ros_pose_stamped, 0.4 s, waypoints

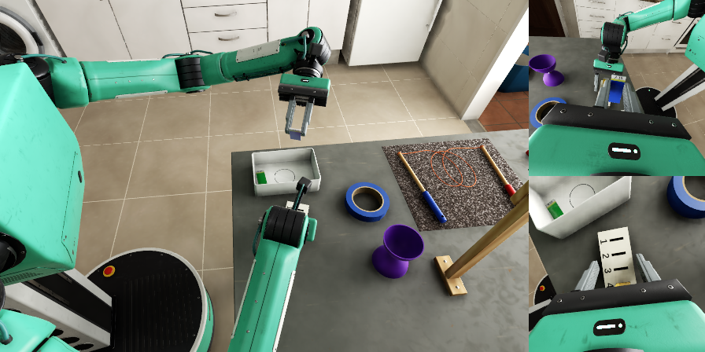R 594 -91 831, 27 48 -84, 87 -50 0, 70. L 632 27 1032, -45 -78 -43, -87 49 1, 24. Camera 440 -457 1507, 14 61 -78, 96 -26 -3
right_pose: {position: {x: 0.5936, y: -0.0910, z: 0.8308}, orientation: {x: -0.830, y: -0.479, z: -0.247, w: 0.144}}
right_gripper: {position: 0.0700}
left_pose: {position: {x: 0.6315, y: 0.0274, z: 1.0325}, orientation: {x: 0.427, y: -0.731, z: 0.266, w: 0.461}}
left_gripper: {position: 0.0240}

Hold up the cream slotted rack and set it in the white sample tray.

right_pose: {position: {x: 0.5943, y: -0.0912, z: 0.8190}, orientation: {x: -0.830, y: -0.479, z: -0.247, w: 0.144}}
left_pose: {position: {x: 0.6315, y: 0.0276, z: 1.0326}, orientation: {x: 0.427, y: -0.731, z: 0.266, w: 0.461}}
left_gripper: {position: 0.0135}
